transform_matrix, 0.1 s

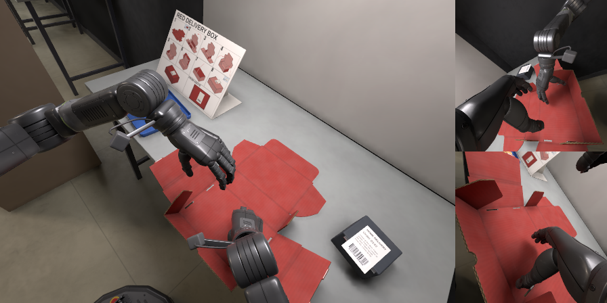R 483 -50 49, -3 -2 -100, 81 59 -4, 96, tips 15 -10 123, 21 106 124, 4 102 126, -13 107 122, -28 104 102. L 477 67 209, 8 -20 -98, -36 91 -21, 75, tips 15 -3 124, 21 -92 126, 4 -94 125, -12 -94 122, -28 -96 106. Base. Camera 295 -118 635, 50 38 -78, 71 -70 11
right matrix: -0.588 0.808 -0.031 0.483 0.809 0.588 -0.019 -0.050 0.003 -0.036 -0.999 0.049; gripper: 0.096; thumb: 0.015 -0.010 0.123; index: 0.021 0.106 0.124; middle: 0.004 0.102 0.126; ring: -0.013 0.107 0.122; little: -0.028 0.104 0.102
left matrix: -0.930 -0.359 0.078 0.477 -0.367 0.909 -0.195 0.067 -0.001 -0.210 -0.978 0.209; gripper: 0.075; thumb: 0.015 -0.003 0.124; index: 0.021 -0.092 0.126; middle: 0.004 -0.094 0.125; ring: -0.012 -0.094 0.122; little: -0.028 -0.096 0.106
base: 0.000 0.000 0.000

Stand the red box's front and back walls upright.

right matrix: -0.540 0.833 -0.124 0.449 0.842 0.534 -0.078 -0.040 0.001 -0.146 -0.989 0.089; thumb: 0.015 -0.012 0.123; middle: 0.004 0.106 0.126
left matrix: -0.930 -0.359 0.079 0.476 -0.367 0.909 -0.196 0.067 -0.002 -0.211 -0.977 0.209; gripper: 0.055; thumb: 0.015 -0.015 0.124; index: 0.021 -0.081 0.126; middle: 0.004 -0.082 0.125; ring: -0.012 -0.082 0.122; little: -0.027 -0.088 0.109
